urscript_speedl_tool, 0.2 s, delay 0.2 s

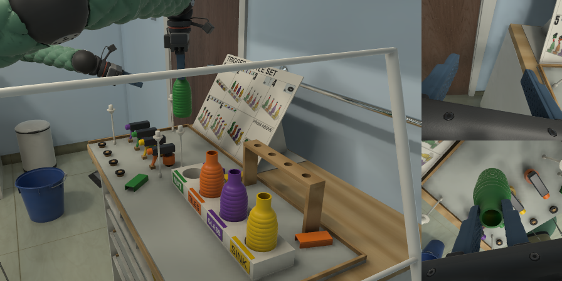R -87 243 1112, 1 100 0, 1 0 -100, 25. L -280 346 1449, 89 41 22, 24 0 -97, 78. Base. Camera 498, 0 38 93, 100 0 0

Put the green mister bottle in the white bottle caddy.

speedl(in_tool([0.034, 0.215, -0.062, 0.00, 0.00, 0.00]), a=5) # right
rq_move(255) # right
speedl(in_tool([0.000, 0.000, 0.000, 0.00, 0.00, 0.00]), a=5) # left
rq_move(74) # left
set_base([0.000, 0.000, 0.00])
